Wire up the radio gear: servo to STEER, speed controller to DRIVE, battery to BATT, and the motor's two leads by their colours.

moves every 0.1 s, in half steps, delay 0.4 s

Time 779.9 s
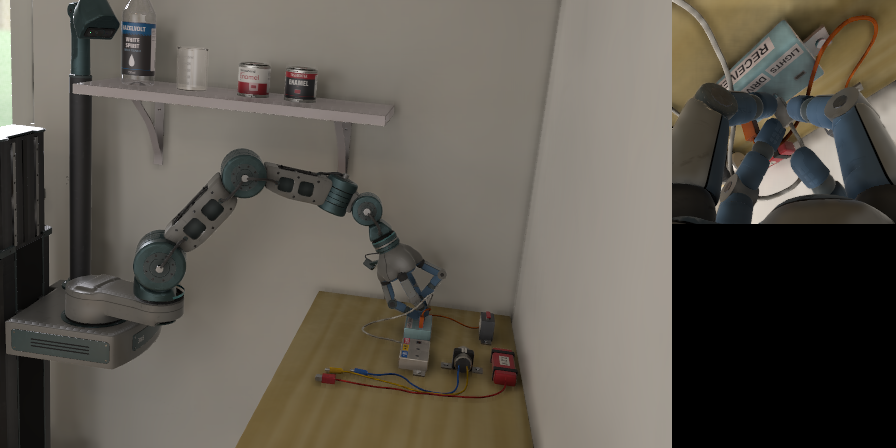C515 R563655664555583490583444496023t500479658i517500658m500521624r488500658e457586662

hold
R498506500501500508500
R498504500501500514500
R500504500502500518500
R500502500504500516500
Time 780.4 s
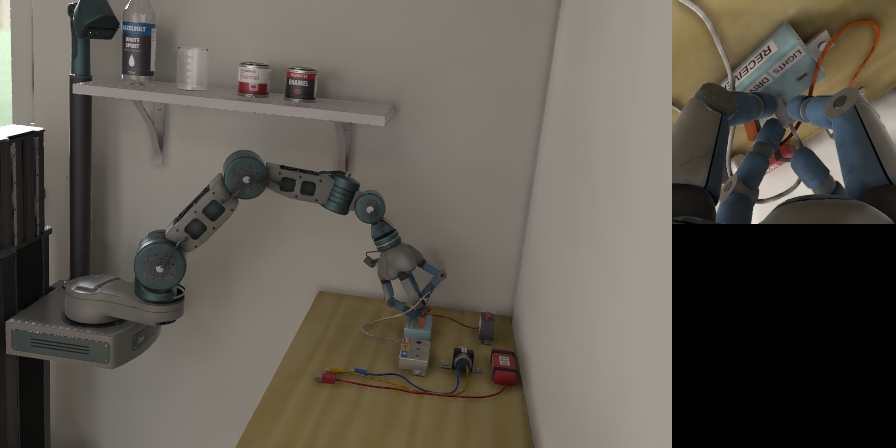C515 R562655664553584490584447496023t500479658i517500658m500521624r488500658e458586663

R500504500503500512500
hold
R500502500
hold
hold
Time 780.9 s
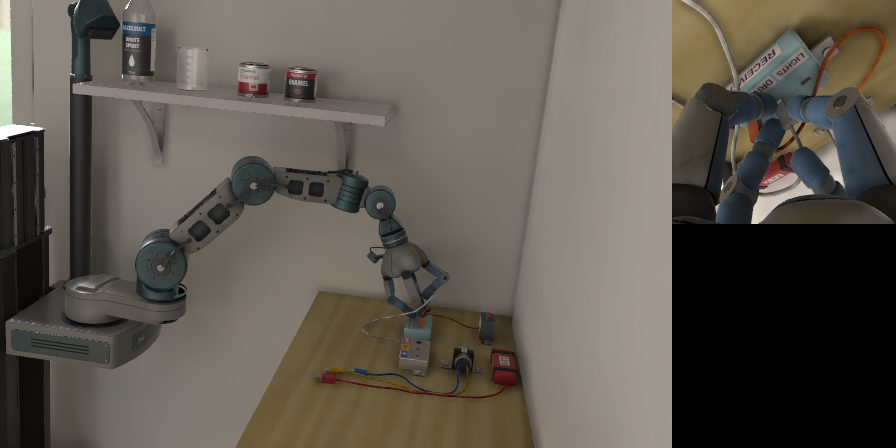C515 R562655664542590492590457495023t500479658i517500658m500521624r488500658e463590664

hold
hold
hold
hold
hold
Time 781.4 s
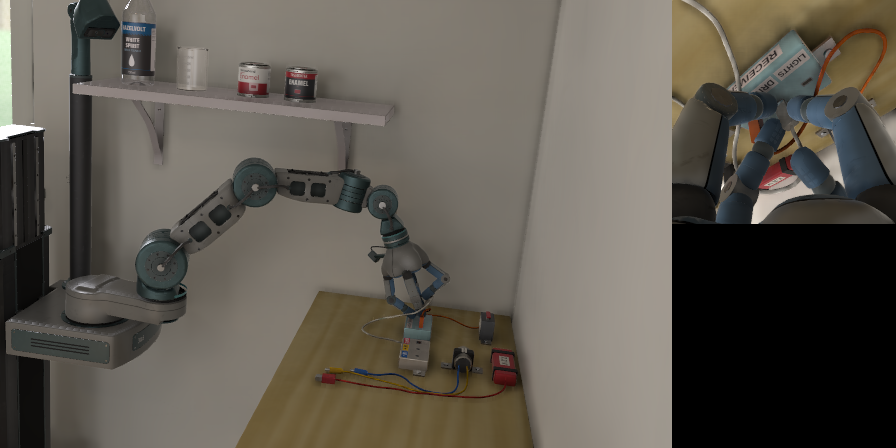C515 R562656664542591492591458495023t500479658i517500658m500521624r488500658e463590664

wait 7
R500504500
hold
R500506500
R502508500
hold
hold
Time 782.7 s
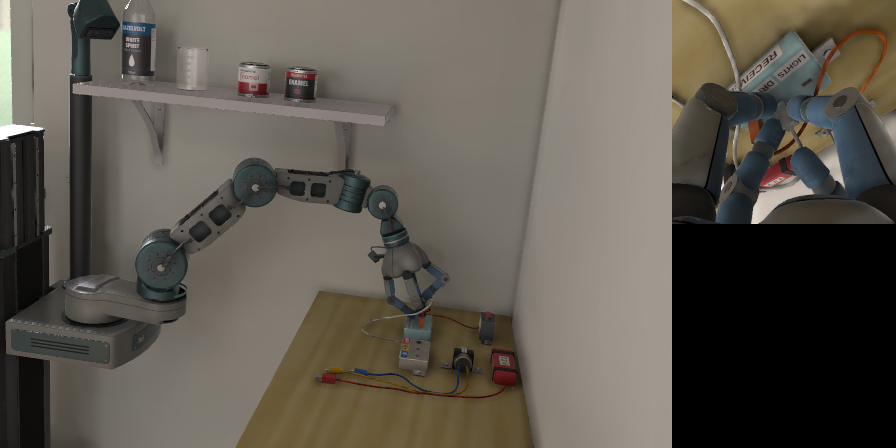C515 R562656664542591492591458495023t500479658i517500658m500521624r488500658e463590664

hold
hold
hold
hold
hold
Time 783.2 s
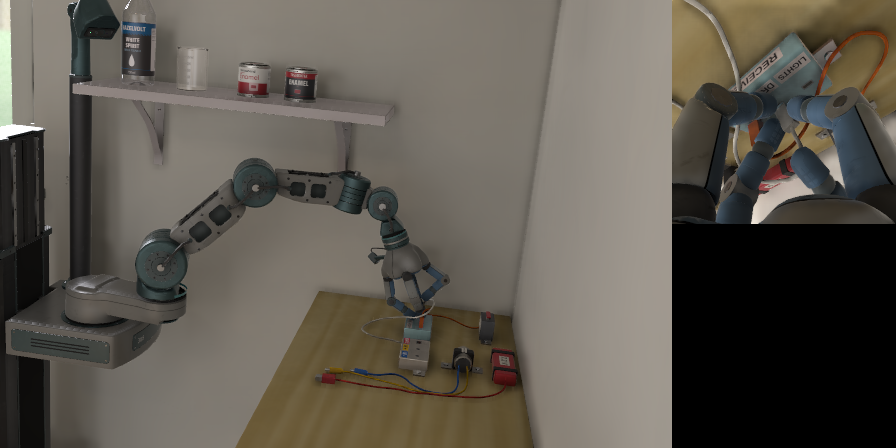C515 R562656664542591492591458495023t500479658i517500658m500521624r489500658e463590664

hold
hold
hold
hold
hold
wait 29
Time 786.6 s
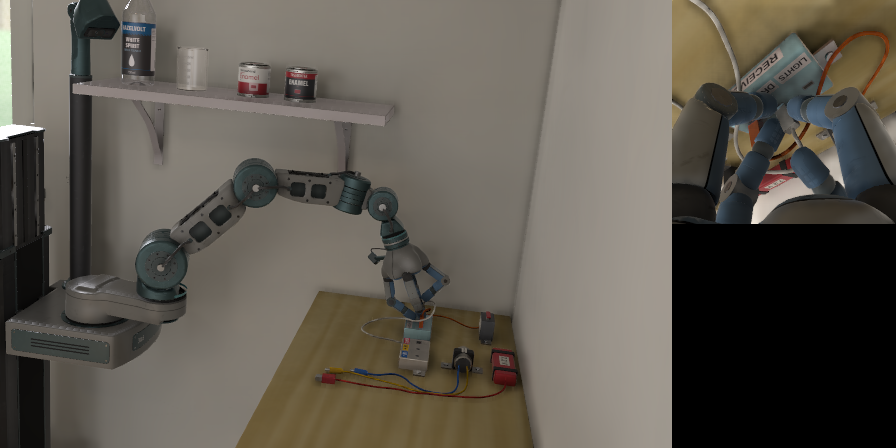C515 R562657664542591492591458495023t500479658i517500658m500521624r489500658e463590664

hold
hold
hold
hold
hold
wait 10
